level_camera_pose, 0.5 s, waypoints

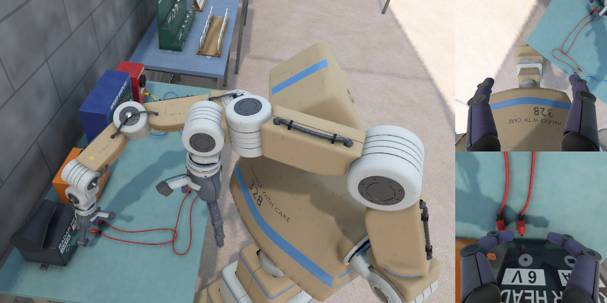R -370 1009 583, -10 99 2, -10 0 -99, 51, tips 0 -34 132, 0 33 133. L -6 585 395, 0 100 0, -53 0 85, 126, tips 0 75 146, 0 -74 147. Base. Camera 1037, 6 71 70, 100 -8 0
R408752396490599502490500401051t500500500i500500500 L499646349500600500447500585126t500500500i500500500 B500500500

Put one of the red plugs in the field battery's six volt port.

R409759396489599501493500400051t500501500
